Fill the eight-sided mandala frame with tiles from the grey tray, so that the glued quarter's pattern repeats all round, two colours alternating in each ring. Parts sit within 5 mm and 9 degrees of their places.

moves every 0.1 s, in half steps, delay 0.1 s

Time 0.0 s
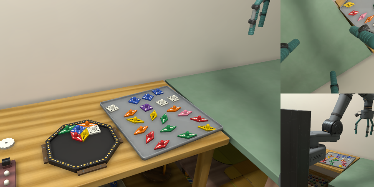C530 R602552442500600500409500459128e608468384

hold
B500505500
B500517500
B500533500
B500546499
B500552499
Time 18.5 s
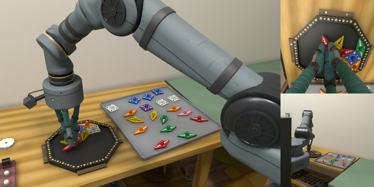C530 R451624393501600500405501531011e495521365

R503504499500510500500
R503508499499520502500
R502510501499514502500
R501510503
R500510500
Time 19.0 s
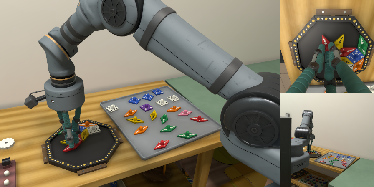C530 R452626393500600500408500539011e495522366

R499508502500500500507
hold
hold
hold
hold
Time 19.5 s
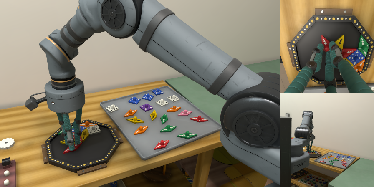C530 R452627394500600500408500539018e494523366

hold
R500494500500500500504
R500486500
R505476503
R512470507500496500500
R531470522500486500500
R552474537500478500500
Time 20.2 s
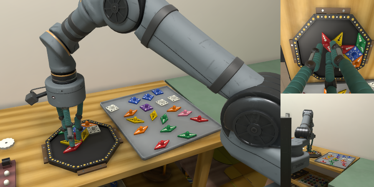C530 R454621395500600500407500537022e498518366

R572482554500472500500
R584492562500466500500
R589498565498464499500
R589500565499464497500
R588500566501464498500
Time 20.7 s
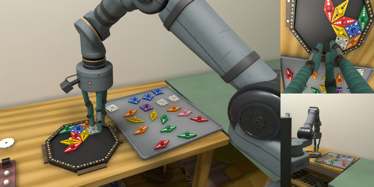C530 R475618410500600500400500508022e513513377

R588500566500462500500
R591500566500462500500
R591502566500464500500
R588504564500464500500
R586506563501464498500
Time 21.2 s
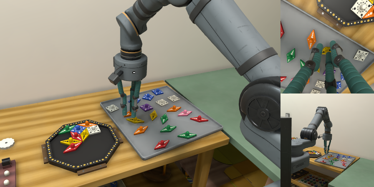C530 R499618428499600500404499473022e530513388

R576512556501468498500
R559514546500476500500
R537516528500484500500
R519516514501492498500
R506512506
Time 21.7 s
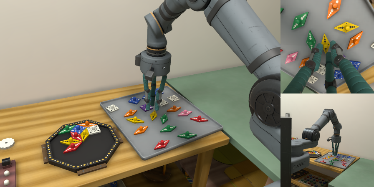C530 R516621440500600499413499452022e538517395

R501508503
hold
hold
hold
R501514498
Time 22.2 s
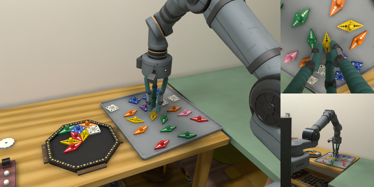C530 R516623440500600500413500451022e538517395

R501526498
R500522500
R500512500500500500487
R500506500
R500504500
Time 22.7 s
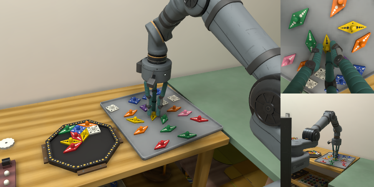C530 R516627440501600500413500451018e537520397

hold
hold
R500494500
R500486500500500500497
R496474495
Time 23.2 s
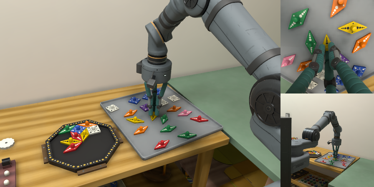C530 R516627440500600500413500451011e537519396

R489468491500498500500
R473466476500496500500
R454472460500496500500
R436482444500494500500
R425490435500492500500
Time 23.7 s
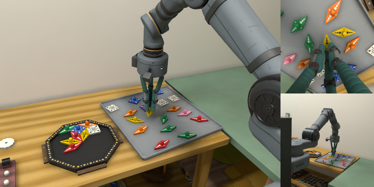C530 R509619434500600500414500449011e533512389

R420496432500490500500
R419500429498490499500
R418500431500492500500
R420500432500492500500
R421500430499492502500
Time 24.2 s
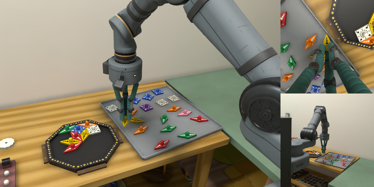C530 R487618415500600501419501442011e518510378

R418500431499492502500
R418504431500490500500
R423508434500490500500
R434512443500492500500
R447516453
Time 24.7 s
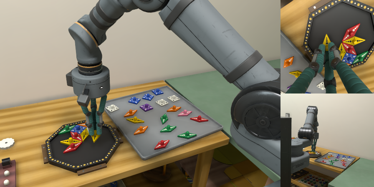C530 R465619396500600501424501435011e504513367

R466518472501498503500
R482518487501498503500
R495514497
R500508500
R502504501500500500500
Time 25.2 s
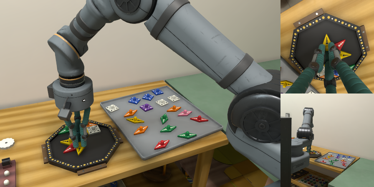C530 R458624391500600501425500434011e500516365

hold
R500500500
hold
R500502500
R500508500498500499500
R499514502497502498500
R499514502
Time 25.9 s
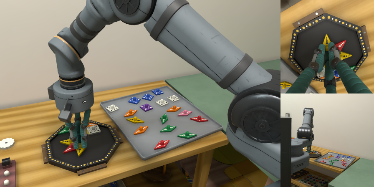C530 R459625391500600500425500434011e499518366

R499510502500500500507
R500504500
hold
hold
hold
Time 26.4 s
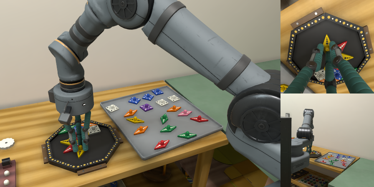C530 R458627391501600500425500434018e499518366

hold
R500494500500500500504
R500484500
R503476502500498500500
R513470506500496500500
R534468514500488500500
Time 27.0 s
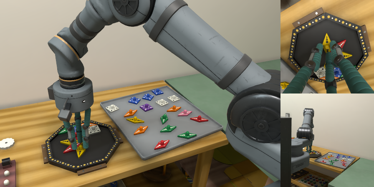C530 R459623391501600500425500433022e501515366

R555472525500480500500
R575482535500474500500
R589492539498470499500e567478532
R594498542498466499500e571482534
R597500544500466500500e567484532
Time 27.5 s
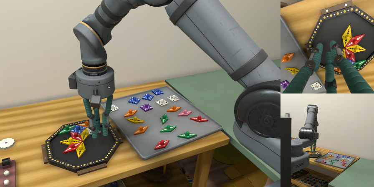C530 R475618398500600500439500420022e513509370

R597502541500466500500e562482529
R594500542498466499500
R593500543498466499500
R597500544500466500500
R596500543501466498500
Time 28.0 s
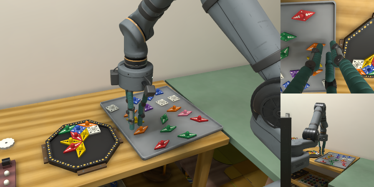C530 R504618411500600500472499404022e535503380

R596500543501466498500
R596502543500466500500
R596500543500468500500
R596500543501466498500
R594500542501466498500
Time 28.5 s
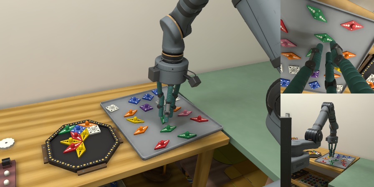C530 R530618423499600500503500400022e553503386

R594504542500466500500
R591506542500468500500
R581510536501472498500
R563514527501476498500
R537518516501484498500
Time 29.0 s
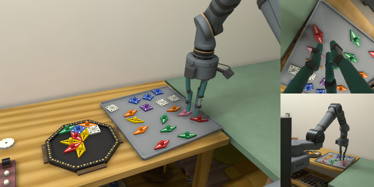C530 R554620433499600500532500405022e568506392

R519516512
R507512504500498500500
R502508501
hold
hold
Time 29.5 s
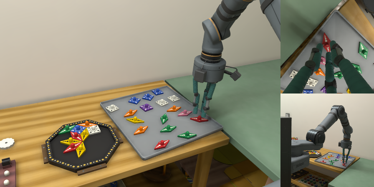C530 R558623435499600500537500407022e569508394

hold
R500512500
R500524500
R499522502
R499512502501500498487
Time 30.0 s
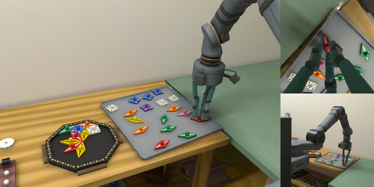C530 R558627435500600500537500407022e568510396

R500506500
R501504498500500500500
hold
hold
R500494500
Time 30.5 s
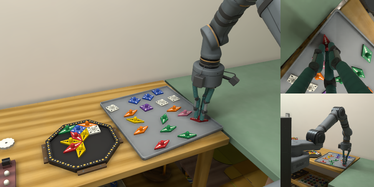C530 R558627435500600500537500407011e568510396

R500486500500500500497
R494476499
R485468493500502500500
R465466485500506500500
R443472474500512500500
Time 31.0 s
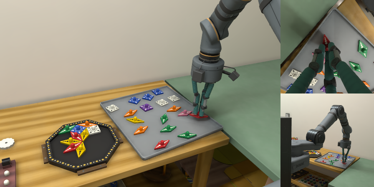C530 R555621434500600500535500406011e567506392

R421482465500514500500
R406492458500516500500
R403498456500518500500
R401500455497520501500
R401500455497520501500
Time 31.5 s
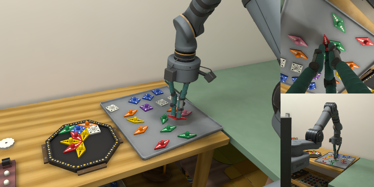C530 R530618423500600500519500402011e550503386

R401500455500518500500
R401500455500518500500
R399500454499518502500
R400500457501518503500
R401500455501518503500
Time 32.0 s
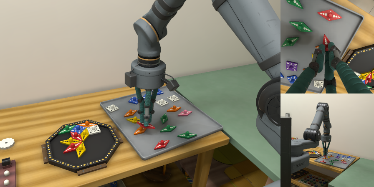C530 R502618411500600500502500400011e532504379

R401498455499518502500
R401500455500518500500
R403504456500520500500
R404508457499518502500
R417512463499516502500
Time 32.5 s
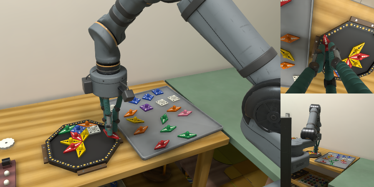C530 R475619399500600500484500401011e513509371

R432516470501512503500
R457518483502508501500
R479516492
R494514499
R500510500
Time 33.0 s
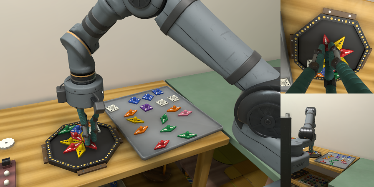C530 R465623394500600500477500403011e505515368

R500504500
hold
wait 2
R500506500500502500500
R500512500
R500514500
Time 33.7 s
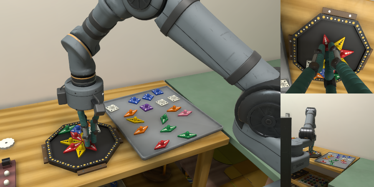C530 R465625394500600500477500403011e505515368

R500510500500500500507
hold
hold
R500500500
hold
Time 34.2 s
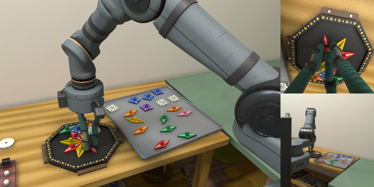C530 R465627394500600500477500403018e504516369

hold
R500494500500500500504
R500486500
R503478502500498500500
R511472509500494500500
R525470527500488500500
R540474546500480500500
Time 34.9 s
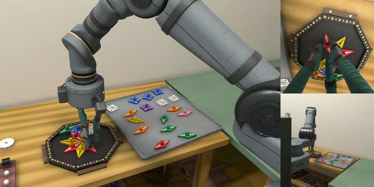C530 R466622395500600500479500402022e506513368

R554484561498472499500
R562492571498464499500
R569498575500462500500
R569500575500462500500
R569504575500462500500
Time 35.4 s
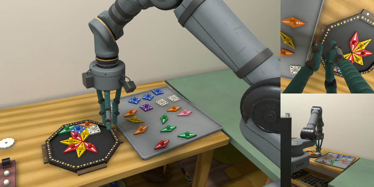C530 R483618413499600500510500401022e520512380

R565508573501464498500
R558512566501468498500
R547514553500474500500
R529516532502484501500
R514516516503492499500
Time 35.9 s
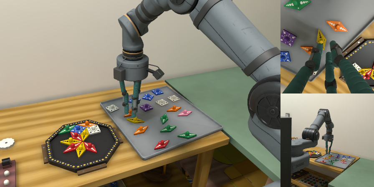C530 R498621431500600499538499408022e529517390

R502512504
R499508502
hold
hold
hold
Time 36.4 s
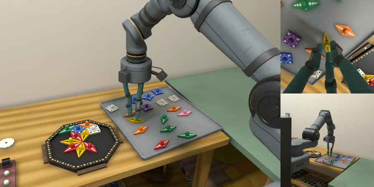C530 R499623432500600500540500409022e528518391

hold
R500512500
R503522499
R503520499
R500512500500500500487
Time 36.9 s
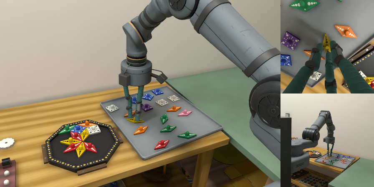C530 R499627431500600500540500409022e528520391

R500506500
R500504500
hold
hold
R500494500
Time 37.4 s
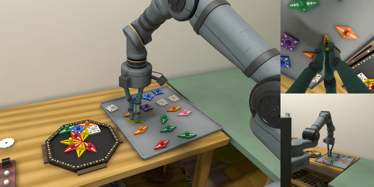C530 R499627431500600500541500409011e528520391

R500484500500500500497
R497474498
R491468492500498500500
R477468476500496500500
R462472462500492500500
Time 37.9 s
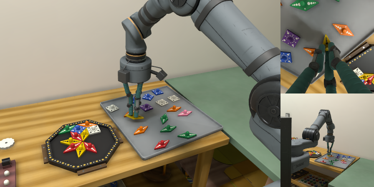C530 R497621429500600500542500409011e528516389

R449482450500490500500
R440492442498488499500
R436496437498488499500
R436500437500488500500
R437504438500488500500
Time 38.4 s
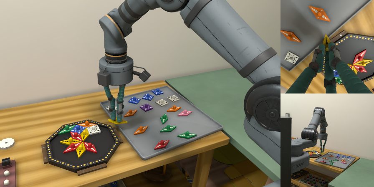C530 R481618414500600500551500414011e518513379

R439508439499488502500
R446512447499490502500
R457516459500492500500
R474518474500494500500
R487518487
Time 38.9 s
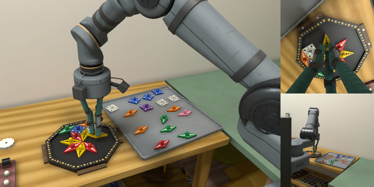C530 R468622401500600500559500419011e508516372

R498514496
R498508499
hold
hold
hold
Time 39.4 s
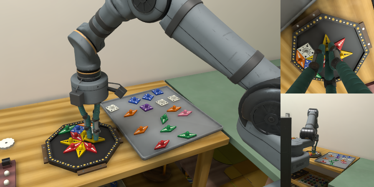C530 R467624400500600500559500419011e508517372

hold
R501504503500496500500
R499508502501494498500
R499512502
R498512499500498500500
R498510499
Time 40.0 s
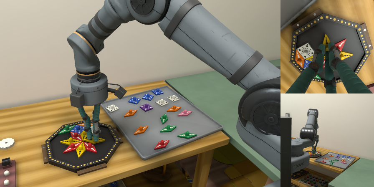C530 R467626401501600500561500421011e507518373

R501506498500500500507
R500504500
hold
hold
hold
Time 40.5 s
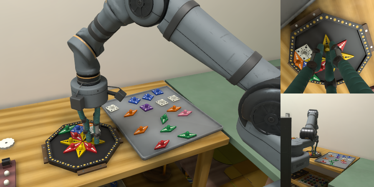C530 R467627401501600500561500421018e506519373

hold
R500492500500500500504
R501484498
R506476499500498500500
R514470500500494500500
R539468501500488500500e540470499
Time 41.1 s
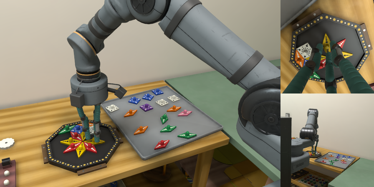C530 R468623400500600500562500422022e509515372

R563472501500480500500
R587482500500470500500
R602492499498464499500
R609498499498464499500
R610500500498464499500
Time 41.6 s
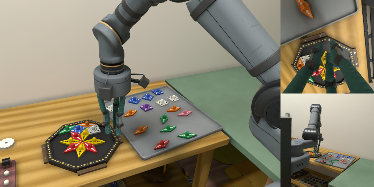C530 R489618400500600501580501440022e527504372

R609502499498464499500
R604506499498464499500
R591512497498468499500
R573516500498474499500
R545516500498484499500
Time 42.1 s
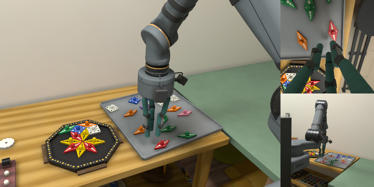C530 R517620400499600500595501469022e544499374

R522516499
R507512500501498498500
R502508501
hold
R500502500
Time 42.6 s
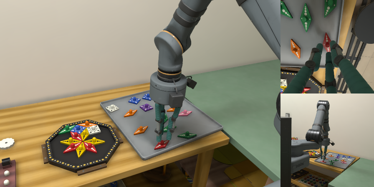C530 R521623400500600500597500474022e545500375

hold
hold
R500512500
R499524497
R498522499
R500512500500500500487
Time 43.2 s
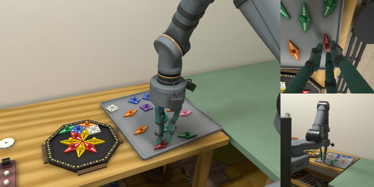C530 R521626400500600500596500474022e543502377

R500506500
hold
R500502500
hold
hold
